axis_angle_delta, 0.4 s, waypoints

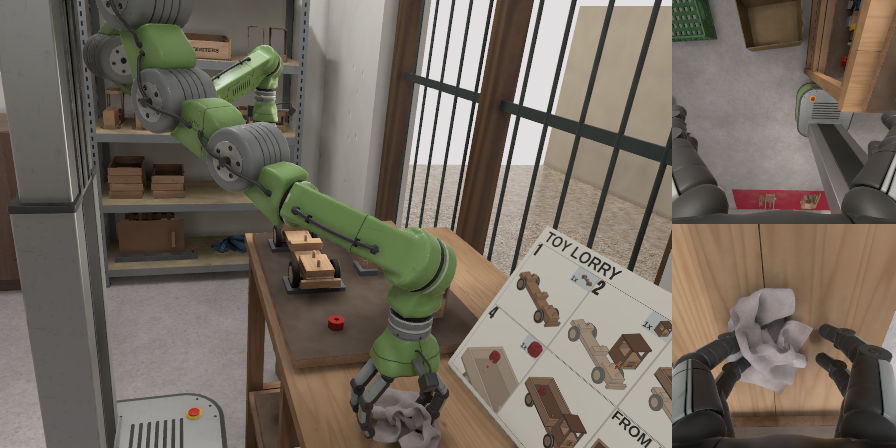R 425 -589 829, 0 0 -100, -100 0 0, 75, tips 18 -45 146, 18 46 147, -18 46 147, -18 -46 147. L 359 350 987, 0 0 -100, 0 -100 0, 126, tips 18 101 127, 18 -102 129, -18 -102 129, -18 102 129. Base. Camera 136 -1144 1364, 28 89 -36, 96 -27 8

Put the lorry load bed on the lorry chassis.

right position: 0.1 0.1 4.2; rotation: 0.15 -0.96 -0.22 0.2; gripper: 10.4; thumb: 0.0 -1.6 0.0; index: 0.0 1.5 0.0; middle: 0.0 1.5 0.0; ring: 0.0 -1.5 0.0
left position: 1.7 -2.1 -0.2; rotation: 0.02 0.01 -1.00 8.1; thumb: 0.0 -0.7 0.6; index: 0.0 0.8 0.6; middle: 0.0 0.8 0.6; ring: 0.0 -0.8 0.6
base: 0.0 0.0 0.0
